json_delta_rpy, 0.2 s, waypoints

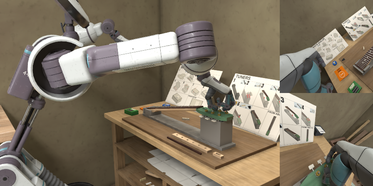R 760 -202 169, 0 0 -100, 66 -75 0, 6, tips 23 39 133, 29 77 135, 9 55 88. L 562 517 352, 1 0 -100, -100 0 -1, 42, tips 22 -16 147, 21 -101 148, 9 -55 93. Base. Camera -19 -1274 566, 33 92 -23, 94 -35 -4

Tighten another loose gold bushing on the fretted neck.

{"right": {"position": {"x": 0.2, "y": 0.1, "z": 0.1}, "thumb": {"thumb_x": 0.2, "thumb_y": 0.1, "thumb_z": 0.0}, "index": {"index_x": -1.4, "index_y": -0.2, "index_z": 0.1}, "middle": {"middle_x": 0.0, "middle_y": 0.0, "middle_z": 5.0}}, "left": {"position": {"x": 0.1, "y": 0.1, "z": -0.1}, "thumb": {"thumb_x": -0.9, "thumb_y": -0.8, "thumb_z": -0.2}, "index": {"index_x": -0.1, "index_y": 0.0, "index_z": 0.0}, "middle": {"middle_x": 0.0, "middle_y": 0.0, "middle_z": -0.5}}}
